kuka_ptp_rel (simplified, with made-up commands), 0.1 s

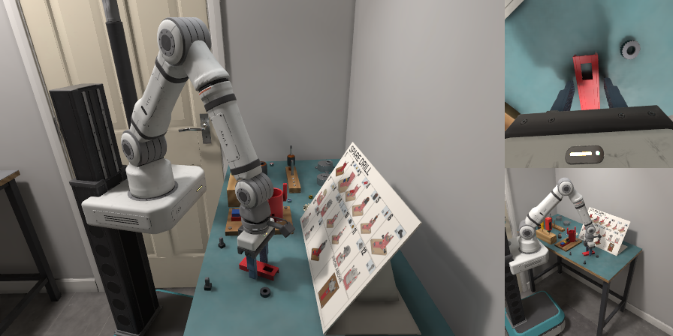R joints 24 37 119 0 24 -12, 477 -189 15, 0 0 -100, -22 -98 0, 49. Torso joints 535. Camera 667 -790 564, -28 88 -39, 96 28 -5

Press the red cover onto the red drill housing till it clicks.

PTP_REL {A1 0.00, A2 0.05, A3 -0.03, A4 0.00, A5 0.01, A6 -0.01}
GRIP(19.9)
